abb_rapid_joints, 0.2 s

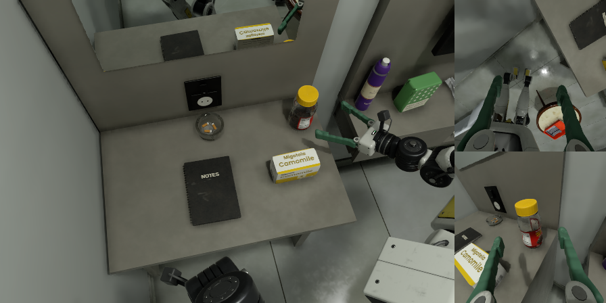R joints 76 106 -118 105 56 -3 88, 405 -741 120, 94 -15 -31, -16 -99 0, 124. L joints 159 -9 -90 100 -76 35 -156, 377 -93 312, -1 0 -100, 0 -100 0, 124. Torso joints 377. Camera 333 -45 1120, 25 -38 -89, -84 -55 0
T_ROB_R: MoveAbsJ [75.6,106.3,-118.4,105.3,56.3,-2.7,87.9], vmax, fine, tool0;
T_ROB_R: g_MoveTo 123.7;
T_ROB_L: MoveAbsJ [159.3,-9.5,-89.9,100.2,-75.5,35.1,-155.7], vmax, fine, tool0;
T_ROB_L: g_MoveTo 124.0;
Set_torso [376.6];

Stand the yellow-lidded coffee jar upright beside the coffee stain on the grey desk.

T_ROB_R: MoveAbsJ [76.1,104.5,-116.9,103.5,54.6,-3.6,88.7], vmax, fine, tool0;
T_ROB_R: g_MoveTo 116.7;
T_ROB_L: MoveAbsJ [159.3,-9.5,-90.0,100.0,-75.5,35.2,-155.8], vmax, fine, tool0;
